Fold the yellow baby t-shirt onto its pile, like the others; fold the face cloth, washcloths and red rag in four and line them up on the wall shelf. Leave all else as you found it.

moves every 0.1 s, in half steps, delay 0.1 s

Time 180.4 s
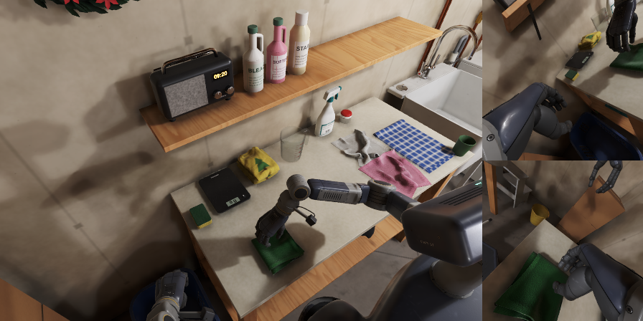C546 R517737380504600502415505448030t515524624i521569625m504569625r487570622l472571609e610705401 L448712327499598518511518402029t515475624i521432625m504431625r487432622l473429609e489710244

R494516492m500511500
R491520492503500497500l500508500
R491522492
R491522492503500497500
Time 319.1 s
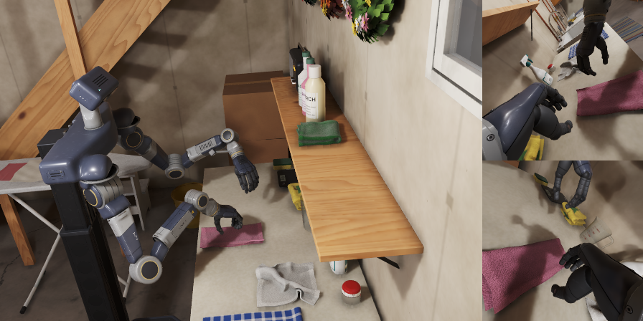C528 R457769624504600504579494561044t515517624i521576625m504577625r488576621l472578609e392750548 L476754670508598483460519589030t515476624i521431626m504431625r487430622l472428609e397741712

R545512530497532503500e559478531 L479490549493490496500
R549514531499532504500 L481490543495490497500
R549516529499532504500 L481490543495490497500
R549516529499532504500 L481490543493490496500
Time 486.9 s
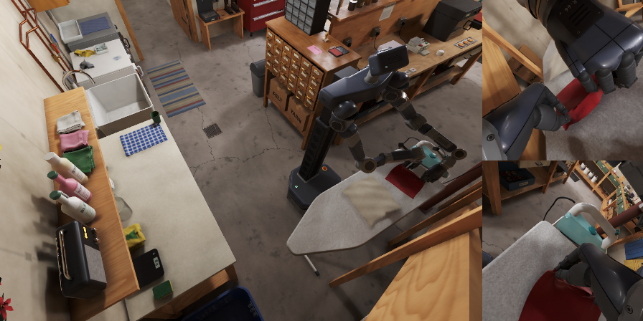C556 R758846466490599494583512555000t519546625i523557627m508551627r488547622l472549610e667799440 L775848439490599493586513550000t515462625i517449626m507455563r490457556l478458551e770799520

R499456504503500497500e502486488 L499462504503500497500
R499456504502500494500e503486487 L499462504501500496500
R499458504 L500464503502498494500
R499458507503502497500 L501466506504498495500
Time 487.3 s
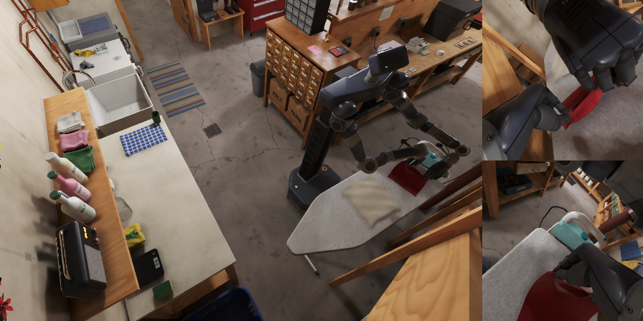C556 R758836467494600495583508555000t519546625i523556627m508551627r488547622l472549610e667797438 L776839440493600495586509551000t515462625i517449626m507455563r490457556l478458551e771798521

R502456507504500495500 L502464507503498497500
R505458507504500495500 L505464507503498497500
R505458507503500497500 L505464507503500497500
R504458508503500497500 L505466507503500497500
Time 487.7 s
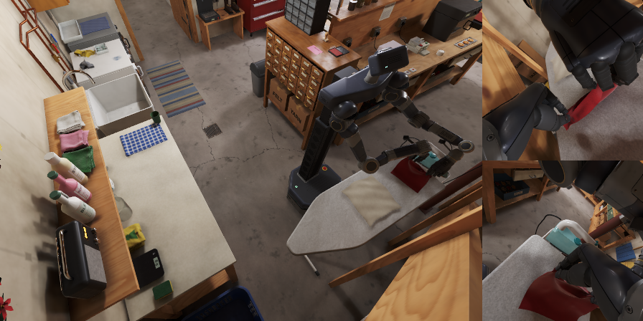C556 R760827468497600498584504554000t519546625i523556627m508551627r488547622l472549610e668795437 L777832441496600497585505553000t515462625i517449625m507455563r490457556l478458551e773795522

R504458508503500497500 L504466508504498495500
R502460507503500497500 L504466508
R501466506501500496500 L503472505501500496500
R501476506501500496500 L502480504
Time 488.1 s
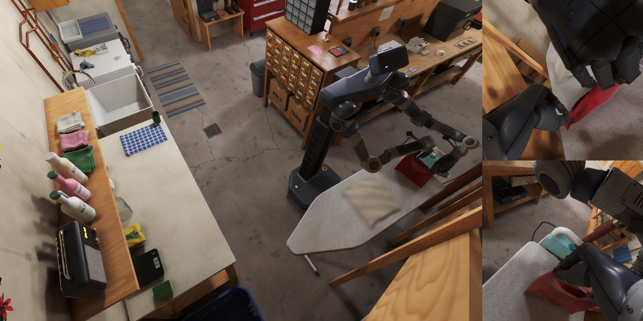C556 R761818470499600499584501554000t519546625i523556627m508551627r488547622l472549610e670792436 L779825443498600499585502553000t515462625i517449625m507455563r490457556l478458551e775793522

R499488504501500498500 L499488502
hold
R497498500
hold
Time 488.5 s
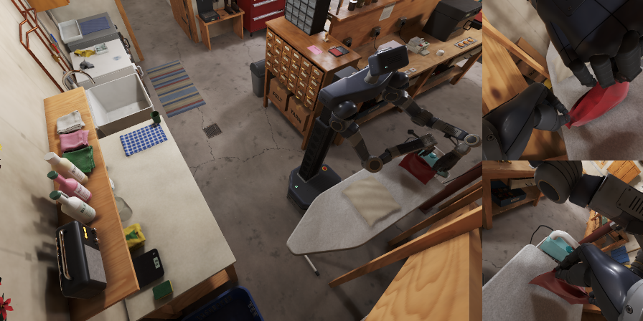C556 R762815470500600500584500554000t519546625i523556627m508551627r488547622l472549610e671791436 L779822443500600499585501553000t515462625i517449625m507455563r490457556l478458551e776792522

hold
hold
hold
R494498501
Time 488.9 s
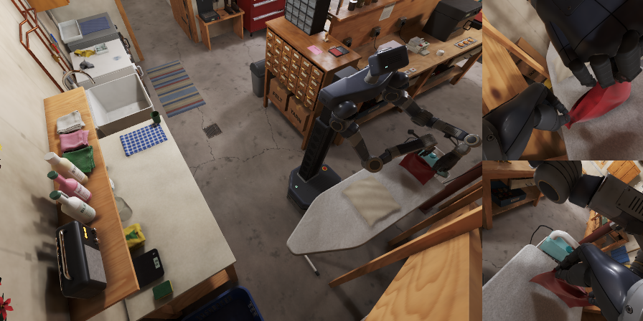C556 R762815470500600500584500554000t519546625i523556627m508551627r488547622l472549610e671791436 L779822443500600499585501553000t515462625i517449625m507455563r490457556l478458551e776792522

hold
hold
R497500500
hold
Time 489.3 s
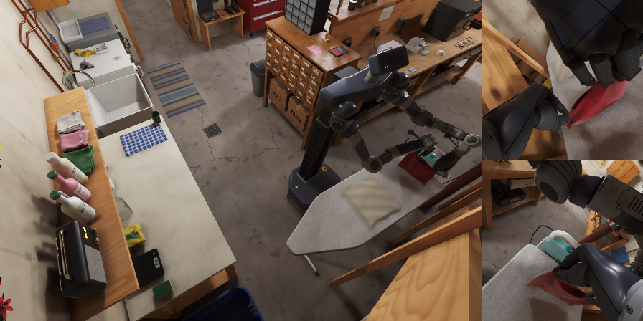C556 R761815470500600500584500554000t519546625i523556627m508551627r488547622l472549610e671791436 L779822443500600499585501553000t515462625i517449625m507455563r490457556l478458551e776792522

hold
hold
hold
hold
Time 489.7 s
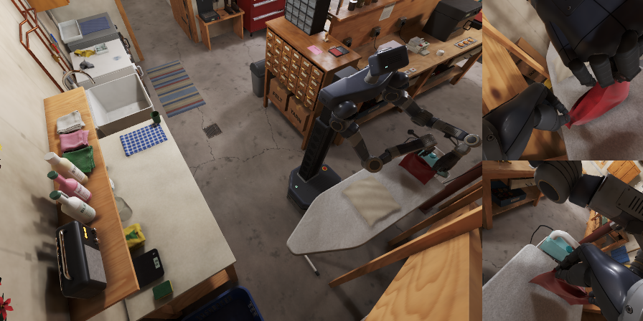C556 R761815470500600500584500554000t519546625i523556627m508551627r488547622l472549610e671791436 L779822443500600499585501553000t515462625i517449625m507455563r490457556l478458551e776792522

hold
hold
hold
hold
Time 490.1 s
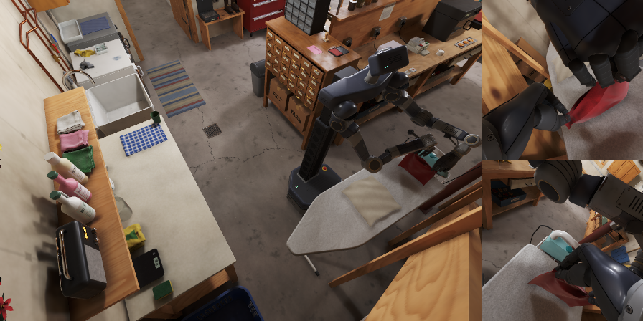C556 R761815470500600500584500554000t519546625i523556627m508551627r488547622l472549610e671791436 L779822443500600499585501553000t515462625i517449625m507455563r490457556l478458551e776792522

hold
hold
R494498501 L494498501
R490502497 L490502497
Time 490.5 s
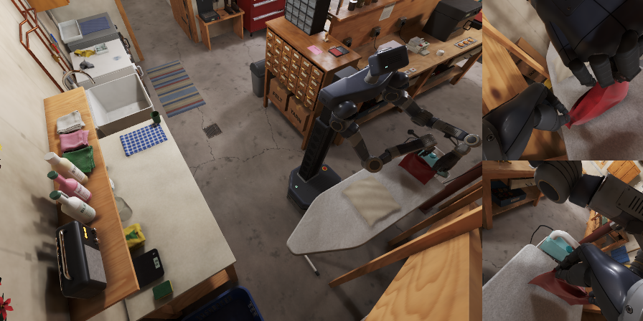C556 R761815470500600500584500554000t519546625i523556627m508551627r488547622l472549610e671791436 L779822443500600499585501553000t515462625i517449625m507455563r490457556l478458551e776792522

R484508492 L484506492501500498500e499498494
R476514485 L473510485e499498492
R468516479 L467514480501500498500
R465520479 L465518479
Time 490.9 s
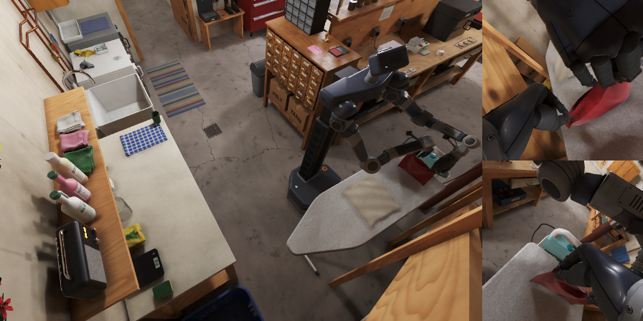C556 R759817468500600500584500554000t519546625i523556627m508551627r488547622l472549610e668793435 L776823441500600500585500553000t515462625i517449625m507455563r490457556l478458551e776792521

R466522482 L468520482
R466522482e469514490 L470522483
R467520480 L469522484
R467522480 L470522483
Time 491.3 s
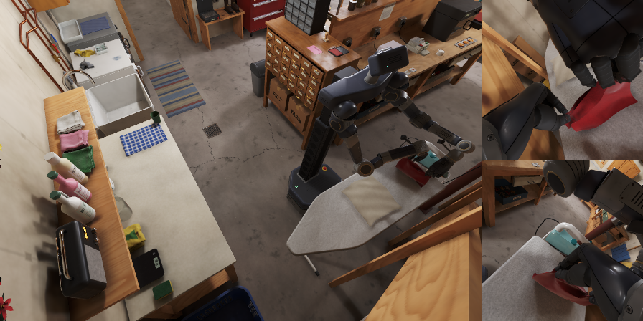C556 R752822464500600500584500554000t519546625i523556627m508551627r488547622l472549610e661798434 L770828437500600500585499553000t515462625i517449625m507455563r490457556l478458551e773794519

R468522482 L470522483
R468522482 L470522483
R467522480 L470522483
R467522480 L470522483
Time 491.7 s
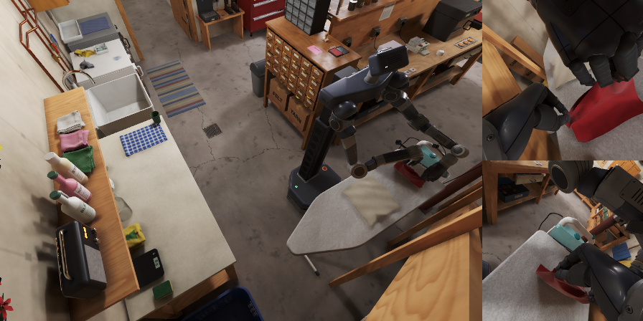C556 R745827460500600500584500554000t519546625i523556627m508551627r488547622l472549610e653802434 L764833433500600500585500553000t515462625i517449625m507455563r490457556l478458551e770797517

R468522482 L470522483
R468522482 L470520483
R467520480 L470520483
R467520480 L470520483
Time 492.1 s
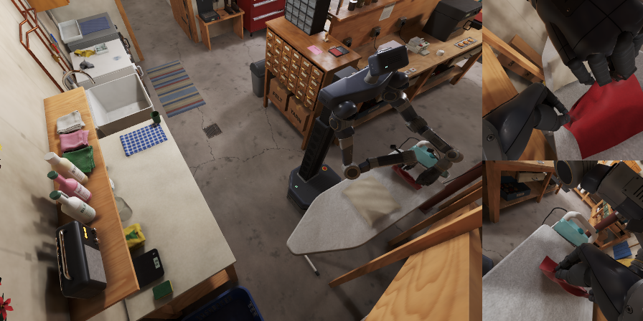C556 R740831456500600500584500554000t519546625i523556627m508551627r488547622l472549610e646806435 L758838430500600500585499553000t515462625i517449626m507455563r490457556l478458551e768798514

R468518482 L470518483
R473514485 L475514487
R479510491 L482510490
R488506495 L490504497
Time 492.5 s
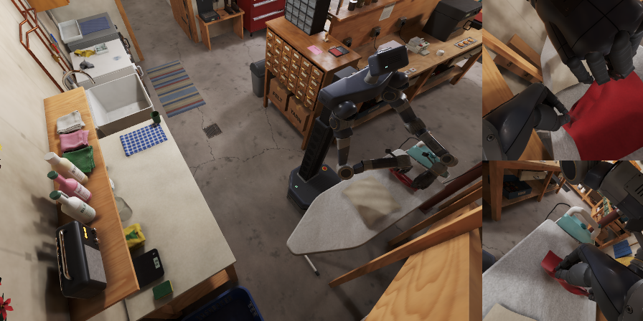C556 R732836451500600500584500554000t519546625i523556627m508551627r488547622l472549610e639810437 L752843426501600500585499553000t515462625i517449626m507455563r490457556l478458551e765800512

hold
L499498502
hold
hold
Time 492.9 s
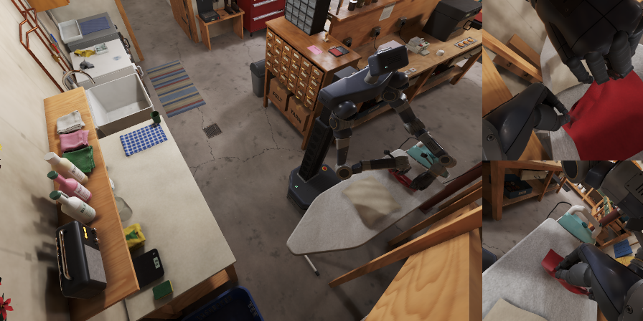C556 R731837450500600500584500554000t519546625i523556627m508551627r488547622l472549610e638810437 L751843425501600500585499553000t515462625i517449626m507455563r490457556l478458551e765800511

hold
R497504500 L497504500500498500500
R497510500 L497510497499498502500
R494518501501498498500 L494518495499498502500
R496520502 L494522495499498502500
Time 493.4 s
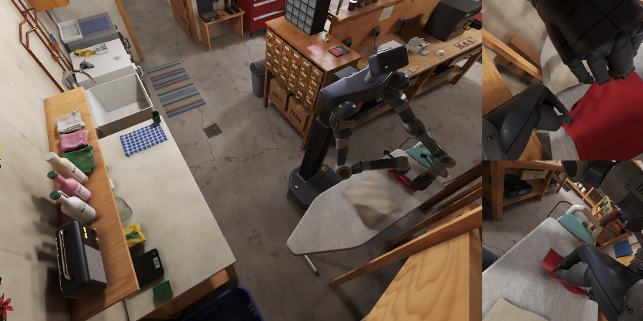C556 R731838450500600500584500554000t519546625i523556627m508551627r488547622l472549610e638811438 L751844424500600500584500554000t515462625i517449626m507455563r490457556l478458551e764800511

R502516507 L498518499499498502500e500498497
R509512510 L505510504
R516508516 L509504508
R520504517 L512504510499500502500
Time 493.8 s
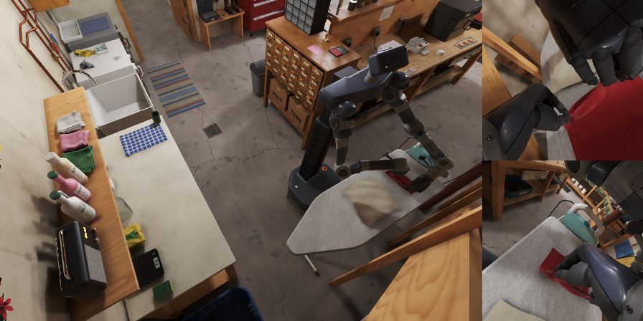C556 R732842451501600501583499555000t519546625i523556627m508551627r488547622l472549610e638811439 L751848424499600499584501555000t515462625i517449626m507455563r490457556l478458551e764801511

R520504517500500497500 L515502510
R518508515 L512504510
R517512517 L511506509
R517514514 L511508509
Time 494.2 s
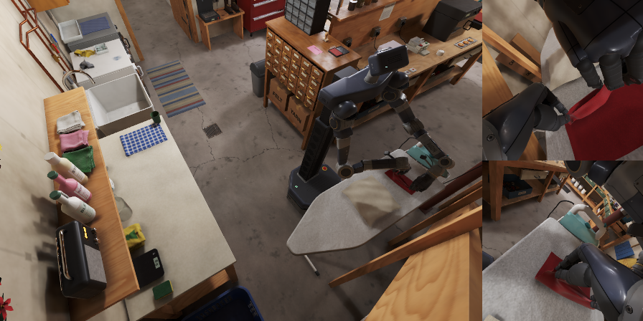C556 R737843454502600501583498555000t519546625i523556627m508551627r488547622l472549610e641811440 L754849425498600499584502555000t515462625i517449626m507455563r490457556l478458551e764801513

R517514514500500500500 L511508509
R517514514 L511508509
R514516514 L509508508
R513518513e511496499 L506508508
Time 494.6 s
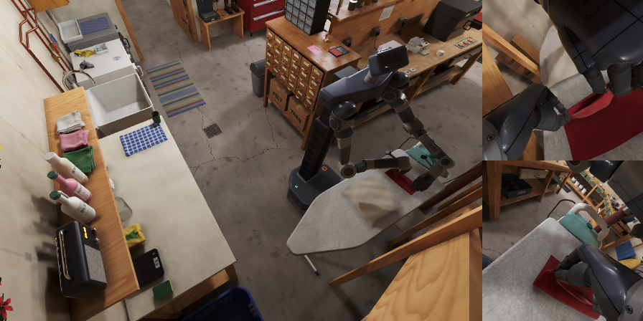C556 R740846457501600501583499555000t519546625i523556627m508551627r488547622l472549610e644810440 L756851427498600499584502555000t515462625i517449626m507455563r490457556l478458551e764802514

R509520510e510498498 L505510507
R509522508 L505510507
R509524510 L503510505
R508522509 L503510505
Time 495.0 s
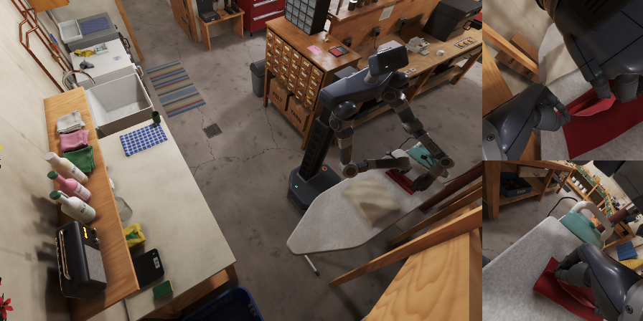C556 R743851459501600501583499555000t519546625i523556627m508551627r488547622l472549610e647810440 L758854428498600499584502555000t515462625i517449626m507455563r490457556l478458551e764802514

R506518508 L502508504
R503512505 L502506504
R502506504
hold
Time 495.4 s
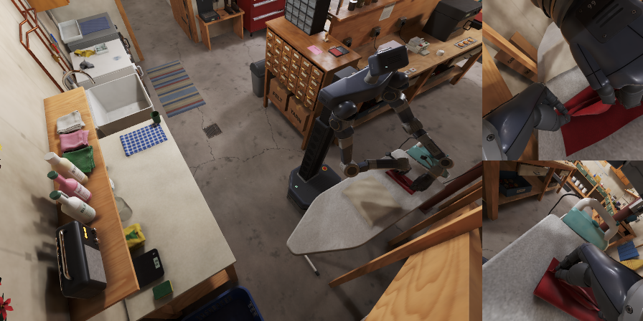C556 R746856461501600501583499555000t519546625i523556627m508551627r488547622l472549610e648811442 L759856429498600499584502555000t515462625i517449626m507455563r490457556l478458551e764803515

hold
hold
R499500502t501533483i496476490m497487493r500501500l500501500 L500500503t502476490i504521490m500500501r500500501l500501501
R500500503t499515492i497487494m497495495r500506500l499506500 L503502503t501487495i502510496m500501505r500502503l501502503
R500502503t497495499i498501499m497506498r500510500l499510500 L505502504t500500498i500496499m499499507r500502506l501502506
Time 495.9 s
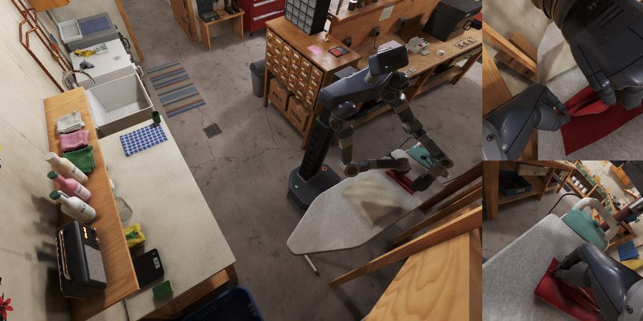C556 R746856461501600501583499555000t518546625i523556627m507551627r488547622l473549610e648811442 L760856429498600499584502555000t515462625i517449626m507455563r490457556l478458551e764803515

R502502501t497488499i498504498m498510498r500508500l500512500 L502502504t499501500i499496500m499501509r500502509l501502507
R502502504t498486500i499504498m499511500r500508500l500508500 L502502504t499508500i498489500m500501507
R502500504t499489500r500505500l501505500 L503502505t499506500i498491500
R500500503t500496500i500501500m500501500r500504500 L503500505t500508500i498487499l500500501
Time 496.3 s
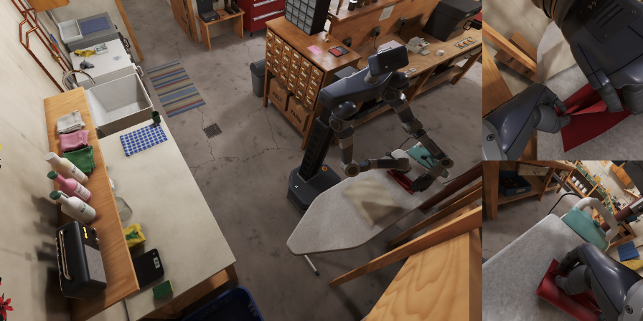C556 R747857462501600501583499555011t515534624i521560625m504561625r488558622l472561610e649810442 L761857430498600499584502555001t515466625i516442625m506457574r490460565l478461559e764803515

R500500503t500499500i500501500m500501500r500503500l500503500 L503500505t501502500i499492499
R502498504 L503498505t500505500i499492499
R502498504499502502500t500498500i500502500m500502500r500503500l500503500 L502498504t500506500i500496501
R502498504 L502498504i500499501
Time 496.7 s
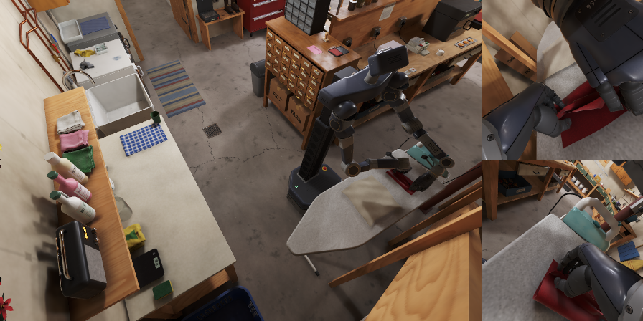C556 R748857462501600501584499555015t515532624i521562625m504562625r488562622l472565610e650810442 L762857431498600499584502555012t515471624i515431624m507457574r490460566l478461559e764803515

R500500503500500500500t500497500i500503500m500502500r500503500l500502500 L503498505t500505500i500499501
R502498501 L503498505i500499500
R500498503t500497500i500503500m500503500r500502500l500502500 L502498504t500504500i500497500
R500498503m500502500 L502498504
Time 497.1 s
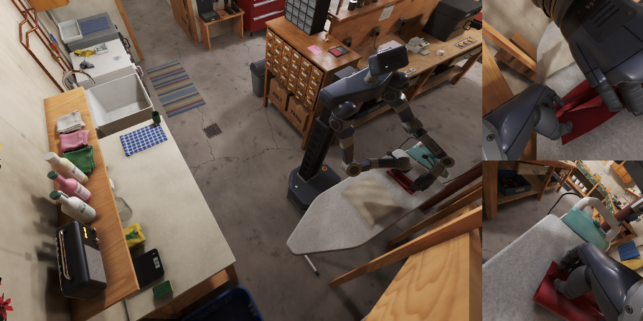C556 R749857463501600500584499555020t515529624i521565625m504565625r488565622l472567610e651810442 L763857431498600499584502555019t515477624i515429625m507457574r490460566l478461559e764803516

R502500504t500497500i500503500m500503500r500503500l500503500 L502500504t500504500i500497500
Ri500502500r500502500 L503500505t500504500i500497500
R500498503t500498500i500503500m500502500r500503500l500503500 L503498505499500502500t500504500i500497500
R502498504 L502498504t500504500i500496500
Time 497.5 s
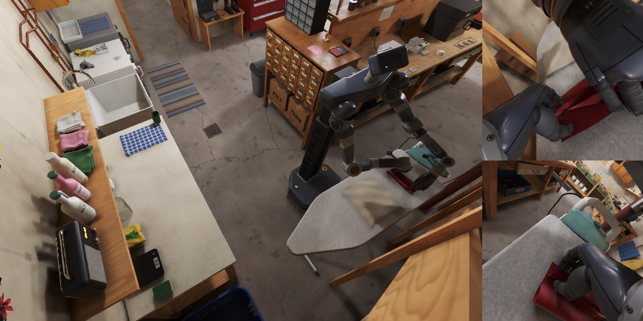C556 R749857463501600501584499555026t515526624i521568625m504568625r487568622l472570610e652810442 L764857432498600499584502555025t514481624i515425625m507457574r490460566l478461559e765803516

R502498504t500497500i500502500m500503500r500503500l500503500 L502498504t500504500i500496500
R500498503499500502500m500502500 L503498505t500504500i500496500
R500498503i500501500r500501500 L505498504t501503500i500498500
hold
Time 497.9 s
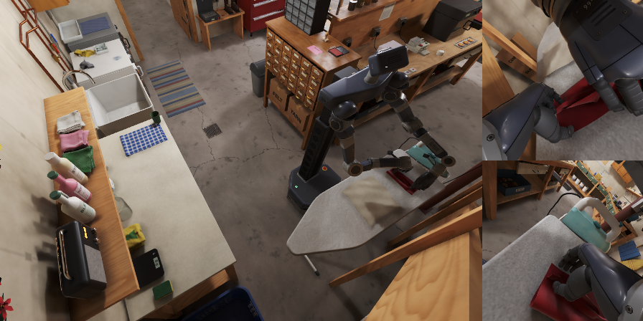C556 R750857464500600500584500555031t515524624i521570625m504570625r487571622l472572610e653809442 L765857433497600498584503555032t514485624i515421625m506457574r490460566l478461559e765803517

R499500502
hold
hold
hold
R497488500m500501500 L496490502t500499500i500501500
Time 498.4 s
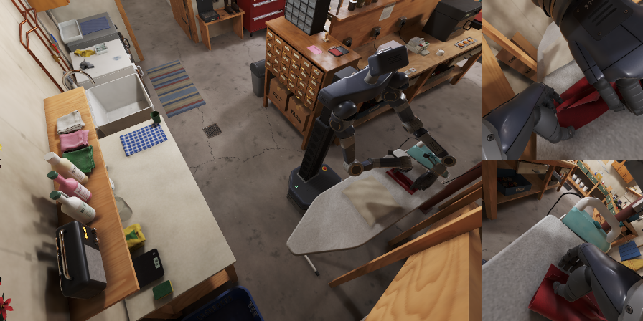C556 R750857464500600500584500555032t515523624i521570625m504570625r487571622l472573610e653809442 L766857433497600498584503555033t515487624i515420625m506457574r490460566l478461559e765803517

R496476499 L496484499t500498500l501500500
R497470497 L496480499t500499500
R495474496i500501500r500501500l500501500 L494482498
R491482492 L494488495t500495500i501505500m500500499
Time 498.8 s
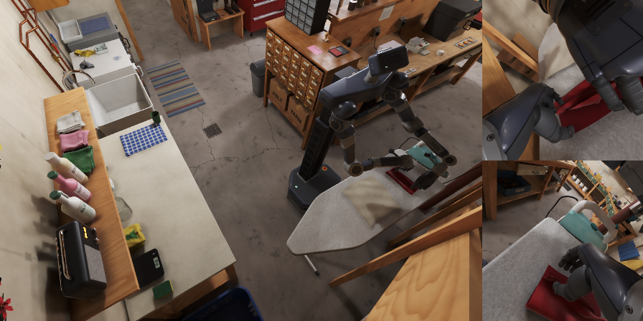C556 R750852463500600500584500555033t515523624i521570625m504571625r487571622l472573610e653808441 L765854433497600498584503555032t515486624i515421625m506457574r490460566l479461559e765802517

R486492486t500499500i500501500m500501500 L489494491t500497500i500503500m500499500
R483498483i500501500r500501500 L486498489t500495500i500505500
R483500483t500498500i500501500l500501500 L486498489t501488498i501512498m500500497r500500497l500500498
R482500485 L488498490t500498500i500503500m499500500r500500501l500500501e505490488
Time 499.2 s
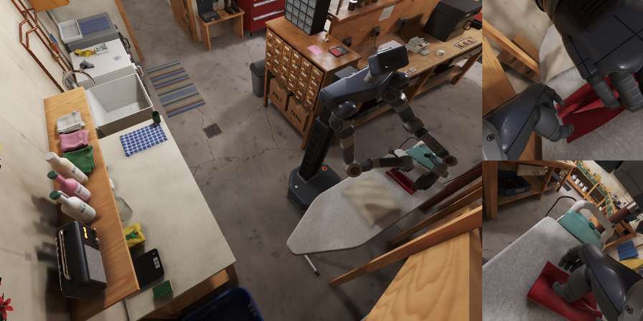C556 R748851460500600500584500555034t515522624i521572625m504572625r487572622l472574610e651809440 L764853430497600498584503555025t515481624i515425625m506456574r490460566l479461559e765802515

R483498486i500501500m500501500r500501500l500501500 L488498490t500493499i501507499m500500499r500500499l500500499
R484498484 L488498490t499503501i499496501m500500502r500500502l500500501
R484500484 L488500490
R489502488 L491502495
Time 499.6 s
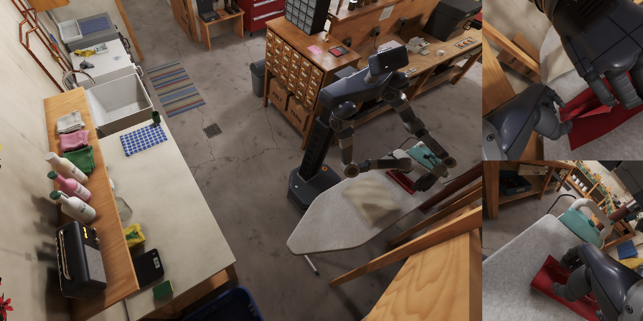C556 R744851457500600500584500555036t514521624i521573625m504573625r487573622l472575610e648809440 L761853428497600498584503555018t515476624i516430625m506456573r490460565l479461559e765801514

R494504495 L494504498i500499500
R496502499 L496504502
hold
hold
